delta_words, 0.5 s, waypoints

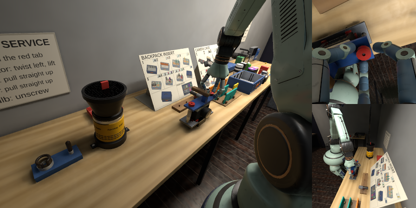R 297 319 644, -1 100 1, 99 1 -15, 37, tips 0 -26 146, 23 13 146, -23 13 146. Base. Camera 1278, 4 53 85, 100 -7 0

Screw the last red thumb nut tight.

R right 0 ccw 64 open 1t500500500i500500500m501500500
